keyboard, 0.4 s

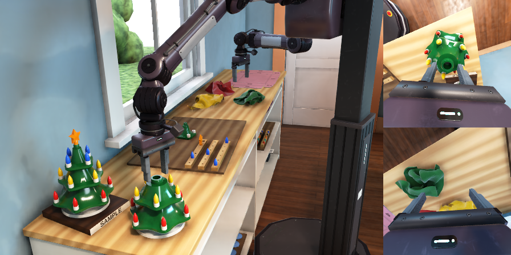R 251 461 1977, 0 100 0, -64 0 -77, 110. L -116 463 892, -1 100 0, -70 0 -71, 51. Base. Camera 626, -1 35 94, 100 4 0

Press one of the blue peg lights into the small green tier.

L> d18 r6 w71 e2 x27
